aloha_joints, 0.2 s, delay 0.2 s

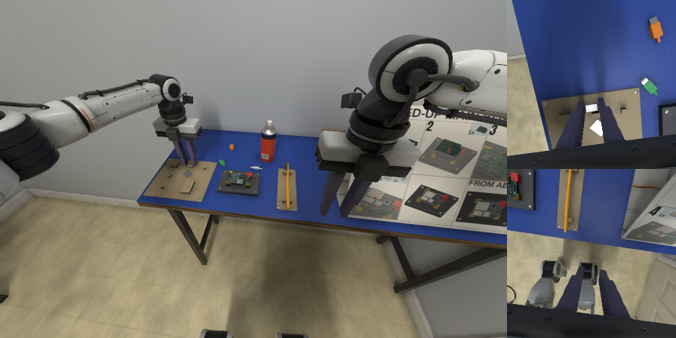R joints 103 44 -88 118 -72 96 -100, 360 -158 932, -8 1 -100, -9 -100 0, 30. L joints 89 26 -94 52 92 -85 -160, 616 249 816, 0 0 -100, -9 -100 0, 25. Torso joints 281. Base. Head 2 45. Camera 151 3 1252, 71 3 -71, 4 -100 0
[1.550, 0.455, -1.649, 0.900, 1.609, -1.491, -2.788, 0.20, 1.794, 0.769, -1.539, 2.054, -1.265, 1.673, -1.743, 0.23, 0.281, 0.000, 0.000, 0.000, 0.035, 0.786]

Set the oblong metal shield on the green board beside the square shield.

[1.548, 0.456, -1.648, 0.900, 1.609, -1.490, -2.788, 0.15, 1.794, 0.768, -1.539, 2.053, -1.265, 1.673, -1.743, 0.23, 0.280, 0.000, 0.000, 0.000, 0.035, 0.786]
